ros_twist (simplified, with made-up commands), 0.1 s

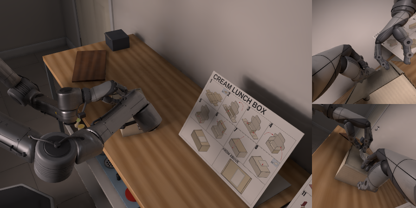R 685 -146 79, 7 35 -93, 17 92 36, 44, tips 14 21 134, 25 81 136, 6 81 135, -11 81 132. L 657 -54 123, 74 6 -67, -67 4 -74, 0, tips 18 -44 134, 26 -54 135, 6 -56 135, -11 -50 130. Base. Camera 418 -1110 920, 26 75 -60, 94 -33 0

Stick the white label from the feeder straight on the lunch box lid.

right_twist: {linear: {x: 0.000, y: 0.000, z: 0.000}, angular: {x: 0.00, y: 0.00, z: 0.00}}
right_gripper: {position: 0.045}
right_thumb: {thumb_x: 0.000, thumb_y: 0.000, thumb_z: 0.000}
right_index: {index_x: 0.000, index_y: 0.000, index_z: 0.000}
right_middle: {middle_x: 0.000, middle_y: 0.000, middle_z: 0.000}
right_ring: {ring_x: 0.000, ring_y: 0.000, ring_z: 0.000}
left_twist: {linear: {x: 0.016, y: 0.001, z: 0.024}, angular: {x: 0.01, y: 0.14, z: 0.05}}
left_gripper: {position: 0.000}
left_thumb: {thumb_x: 0.000, thumb_y: 0.000, thumb_z: 0.000}
left_index: {index_x: 0.000, index_y: 0.000, index_z: 0.000}
left_middle: {middle_x: 0.000, middle_y: 0.000, middle_z: 0.000}
left_ring: {ring_x: 0.000, ring_y: 0.000, ring_z: 0.000}
cmd_vel: {linear: {x: 0.000, y: 0.000}, angular: {z: 0.00}}
